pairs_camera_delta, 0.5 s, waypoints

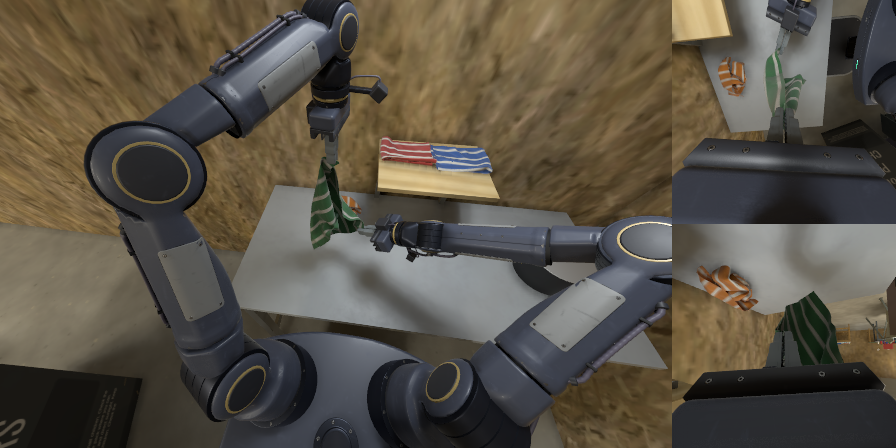R 85 20 717, -68 -5 73, -55 69 -46, 2. L -9 -153 510, 1 62 79, -31 75 -59, 2. Base. Head 8 52. Camera 790, 0 -61 -79

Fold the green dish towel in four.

R: position x=+21 y=-6 z=-12 rotation rx=-2.3 ry=+2.8 rz=-5.0 grip=+1 | L: position x=-5 y=+3 z=+10 rotation rx=-0.1 ry=+12.4 rz=+16.1 grip=-2 | base forward=+0 left=+0 turn_left=+0.0 | head pan=-0.1 tilt=+0.0
